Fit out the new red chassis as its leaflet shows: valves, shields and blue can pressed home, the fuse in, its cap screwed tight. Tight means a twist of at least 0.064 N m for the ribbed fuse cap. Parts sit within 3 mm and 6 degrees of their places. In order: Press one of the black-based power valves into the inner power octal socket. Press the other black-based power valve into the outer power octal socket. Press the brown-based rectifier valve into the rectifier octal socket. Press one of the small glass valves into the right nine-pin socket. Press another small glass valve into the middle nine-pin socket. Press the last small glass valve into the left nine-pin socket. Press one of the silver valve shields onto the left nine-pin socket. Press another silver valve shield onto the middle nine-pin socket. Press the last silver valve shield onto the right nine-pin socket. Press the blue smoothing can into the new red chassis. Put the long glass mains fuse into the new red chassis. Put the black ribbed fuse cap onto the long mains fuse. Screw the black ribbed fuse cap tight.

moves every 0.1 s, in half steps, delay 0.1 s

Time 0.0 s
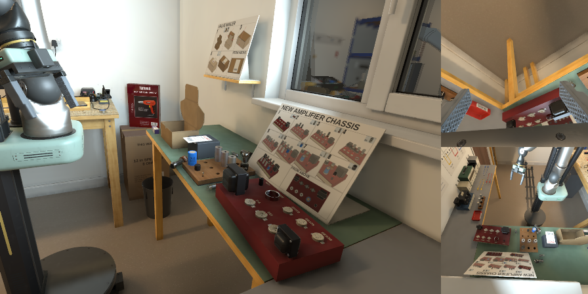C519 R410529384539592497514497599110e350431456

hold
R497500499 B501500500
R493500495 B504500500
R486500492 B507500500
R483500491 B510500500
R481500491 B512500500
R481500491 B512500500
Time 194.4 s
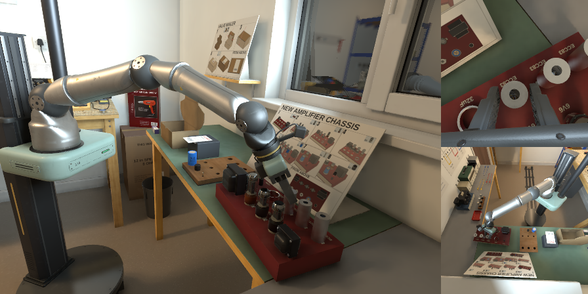C519 R550576389552585498496500400037e446508440

R472456516495482507500
R468454528493472511500
R463456540490462515510
R457458553489454516500e484458528
R450462562491452517500e481454534
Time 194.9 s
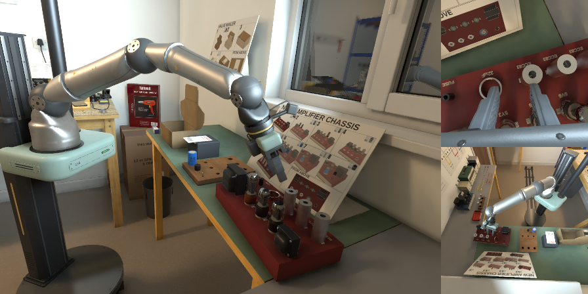C519 R541564396544590504522494403047e442497444

R445468569493452516500e479452535
R441476569495450515500
R438482576495448515500
R435486580495446512500
R434492581500446512500
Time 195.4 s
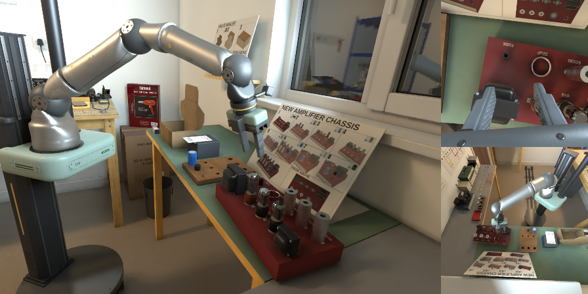C519 R525557416527595515566494425047e436483453

R433496579502448511500e470462532
R434502581503448510500
R433508583503446510500
R432512582507446508500
R432516582509446507500
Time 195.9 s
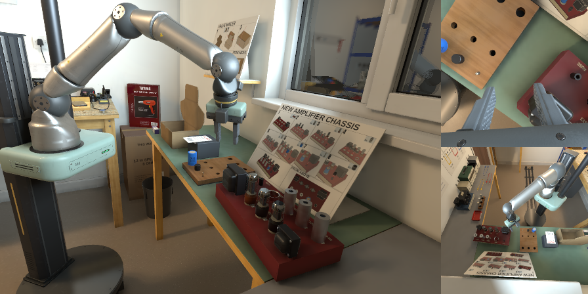C519 R504558441506596527596502472047e425470462

R436522577510448506500e481482518
R442528571512450505500e489490516
R444532567514452504500
R446538562515452503500
R450544557515452503500
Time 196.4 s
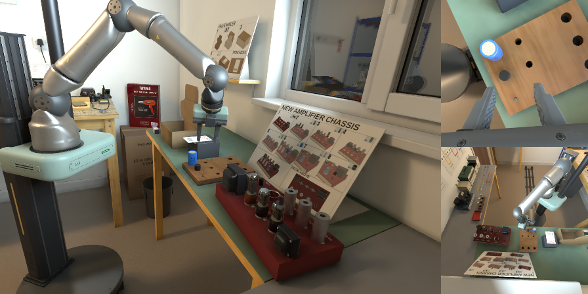C519 R489565459489593536599506516047e422467465

R458552550517454502500
R463556545518456499500
R472550531513466499500
R483532519509482499500e516518504
R493518509504494500500
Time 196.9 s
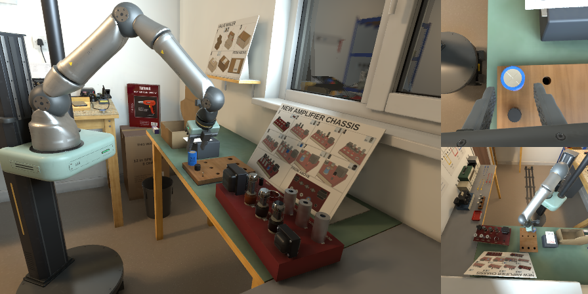C519 R479578471474587541585501553047e426471465

hold
R499500498500500500500
hold
R500500500
R501502502
R498508504
R495514507
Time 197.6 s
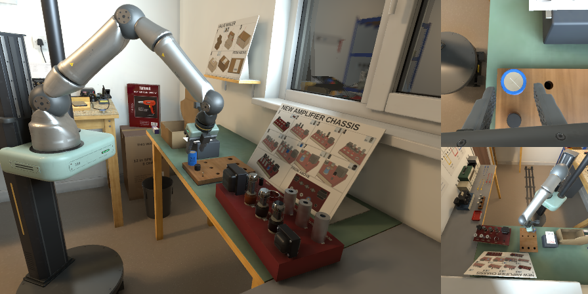C519 R479580472473587542584500554047e427472465

R493522511
R491528512
R492530514
R493524511
R495516507
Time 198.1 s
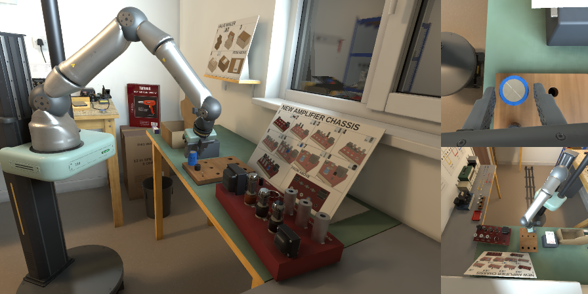C519 R477586474473587542584500554047e428474466

R498508504
hold
hold
R500500500500500500460
R500500500500500500460
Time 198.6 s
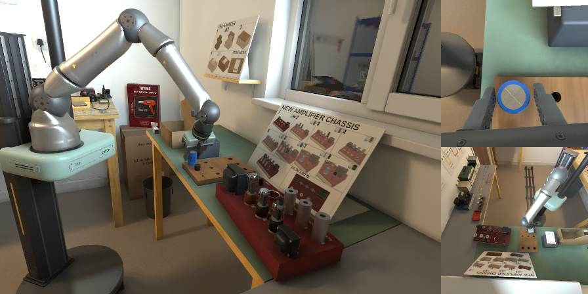C519 R476588476473587542584500554047e429475467

R500500500500500500465
hold
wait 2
R500494500
R500484500498502501500
R502466496493510504500
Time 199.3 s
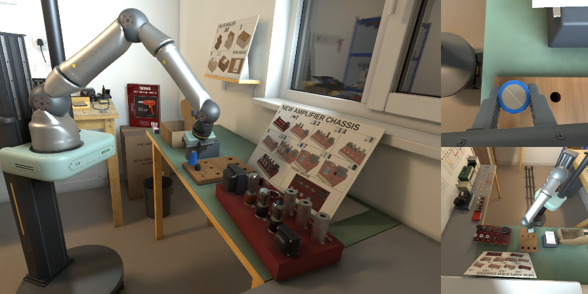C519 R476588476473587542584500554033e429474467

R507450491487520505500
R514436487482530508500e468470521
R518430483478538510500e466472525
R520428479476544510500e468474521
R524430474475546508500e471478517
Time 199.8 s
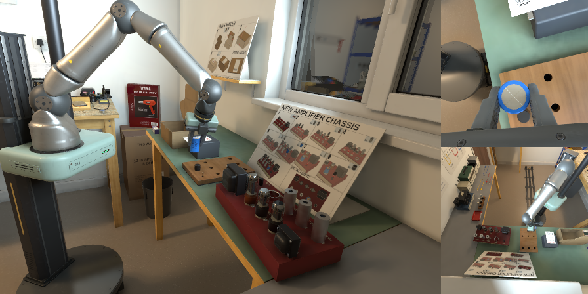C519 R479572472477591535595513528033e421468471

R527432470476546507500e479484515
R530436468476548507500
R534438464475550505500
R539444459477550504500
R540450458479550500500
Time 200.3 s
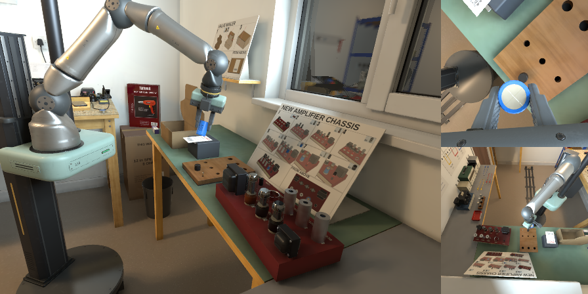C519 R489552462485597520594520474033e416464475

R540456458479548500500
R542460457481548499500e518516510
R544466453482550497500e522522510
R546472452482550497500
R549476448481550495500
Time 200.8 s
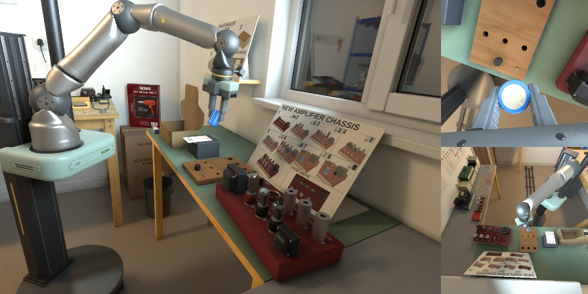C519 R499542451493599508574511434033e419467477

R552484446482552492500
R553488444483554491500
R553494444485552490500
R552502446486552487500
R550508447486552485500
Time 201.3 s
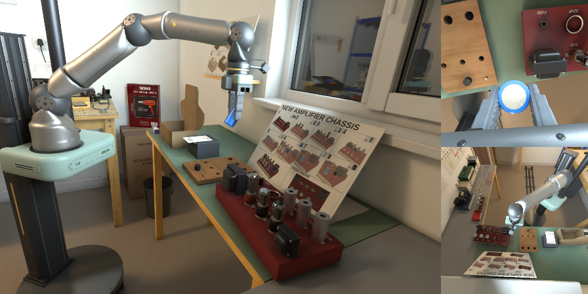C519 R514538435500600494533494406033e429476474

R550514447486550485500
R549520448488550484500
R547526449490552483500e533550490
R546534452491552480500
R544542453490552478500
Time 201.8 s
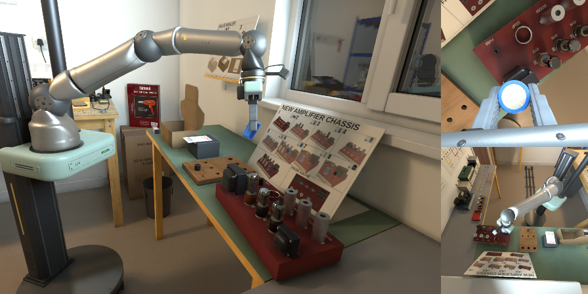C519 R527544421509598480482482403033e439489470

R541544455491550477500
R537548460491548477500
R534552464493546476500
R531556470494546474500
R526560473494546474500
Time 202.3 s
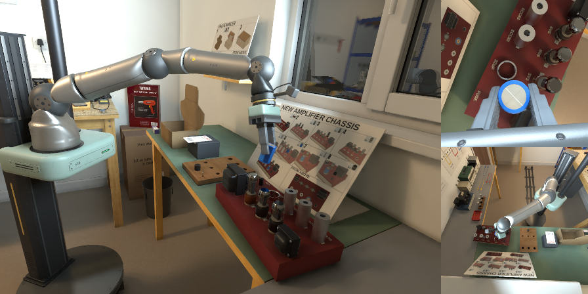C519 R538558409517593466436484425033e446502467

R522564478496544473500
R518566480498538476500
R513558486498530480500
R507542491497518488500
R502522499499508494500e503518510
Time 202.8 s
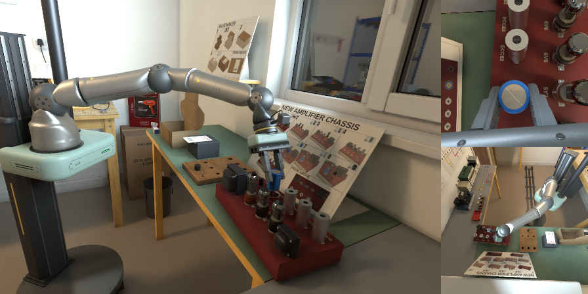C519 R543575404522587456412499452033e449514470

R500508500e501512506
hold
R500500500
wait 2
R500502500
R498506501
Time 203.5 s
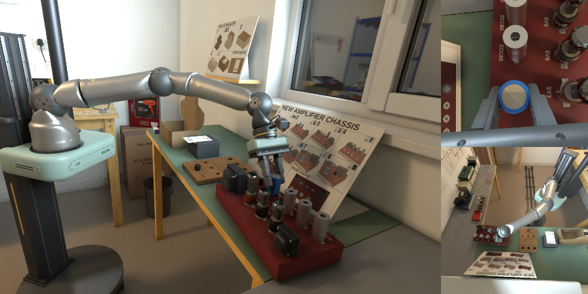C519 R543577404523587456411500454033e449517471

R498508501
R501510502
R500510500
R500506500
R500504500
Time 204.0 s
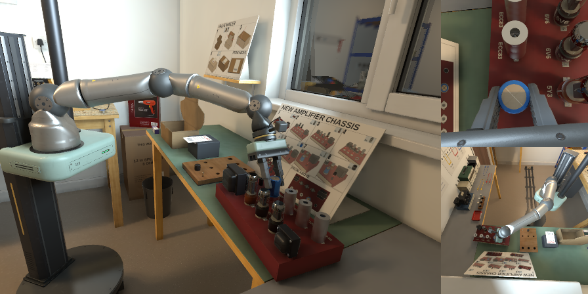C519 R543579404523587456411500454033e450518472

hold
hold
R500508500
R500514500
R500520500
R500526500
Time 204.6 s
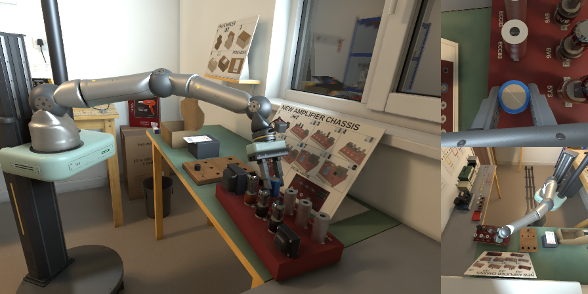C519 R543579404523586455411500454033e450518472

R500532500
R500538500
R500536500
R500536500
R500534500
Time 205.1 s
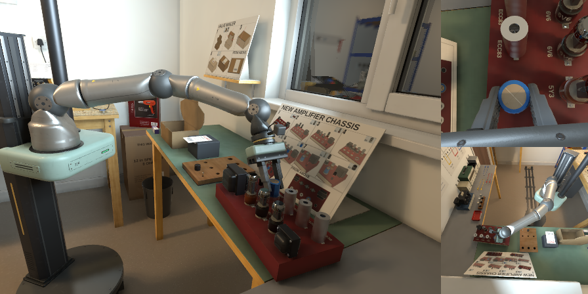C519 R543581404524586455411500454033e450519472

R500530500
R500520500
R500510500
R500502500
R500496500
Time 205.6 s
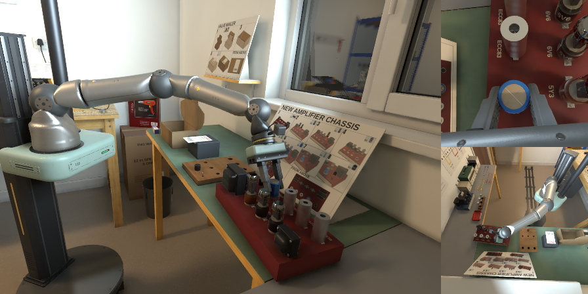C519 R543581404523586455411500454033e450519472

R500494500
hold
hold
R500494500500500500514
hold
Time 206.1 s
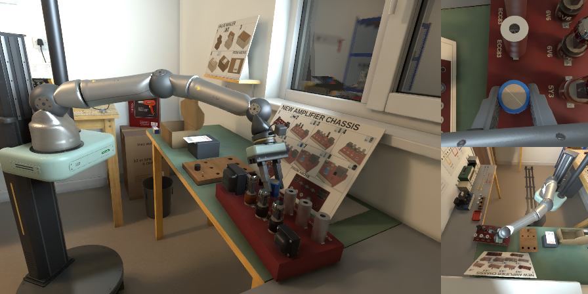C519 R543581404523587455411500454045e450519472

hold
hold
R499498503
R497490506
R491476512500498500500
R486460520500496500500
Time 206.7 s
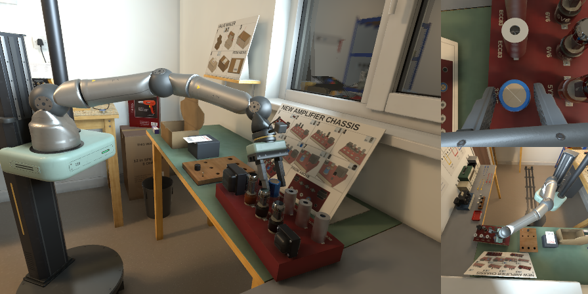C519 R542578405523587455411500454047e449516473

R478448527501494502500
R469442530501490502500e473446546
R457444537500486500500
R446452546500484500500
R435462552501482502500
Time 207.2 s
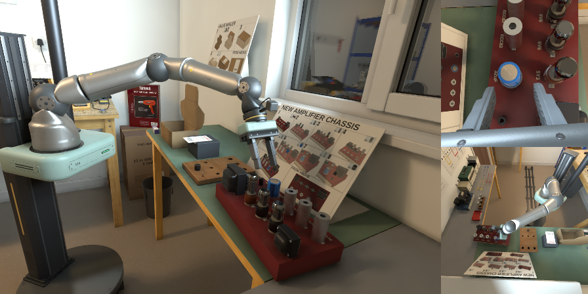C519 R535565412526587458415500447047e443503484

R431472557501482502500
R427484561500484500500
R423496563500484500500e427440554
R421508563500484500500e428446547
R422518562498484501500e430452539
